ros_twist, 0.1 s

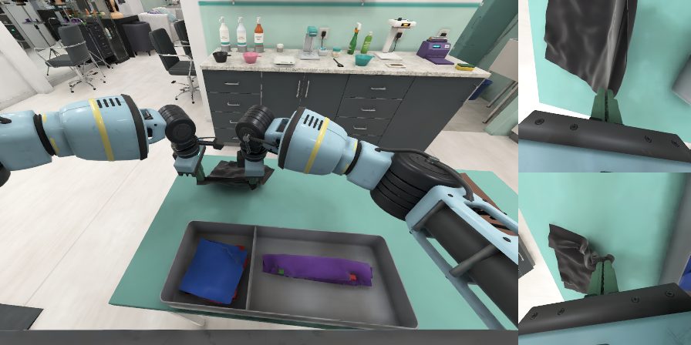R 564 19 921, 14 5 -99, -99 -5 -14, 2. L 589 190 910, 13 -2 -99, -99 10 -14, 2. Base. Head 0 46. Camera 179 0 1347, 70 0 -72, 0 -100 0

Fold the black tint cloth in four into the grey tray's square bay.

right_twist: {linear: {x: -0.084, y: 0.026, z: -0.095}, angular: {x: -0.01, y: 0.19, z: -0.02}}
right_gripper: {position: 0.003}
left_twist: {linear: {x: -0.075, y: 0.031, z: -0.082}, angular: {x: -0.01, y: 0.18, z: -0.04}}
left_gripper: {position: 0.003}
cmd_vel: {linear: {x: 0.000, y: 0.000}, angular: {z: 0.00}}
head: {pan: 0.00, tilt: 0.00}
